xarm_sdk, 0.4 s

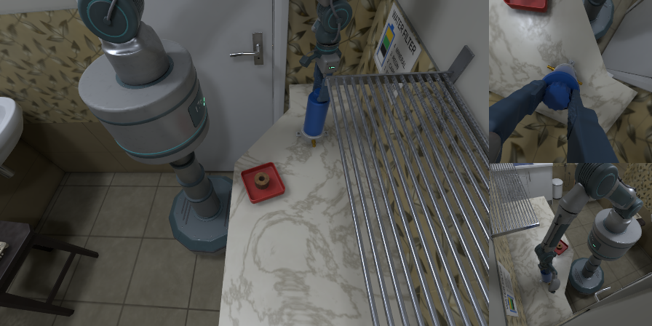R 562 104 215, -1 -1 -100, -24 97 0, 42. Camera 436 -597 798, -14 55 -83, 99 10 -10
arm.set_servo_cartesian([562.1, 103.8, 214.9, -179.9, -0.7, -166.2])
arm.set_gripper_position(400)

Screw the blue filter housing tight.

arm.set_servo_cartesian([581.7, 100.0, 214.3, -180.2, 0.1, -219.3])
arm.set_gripper_position(309)
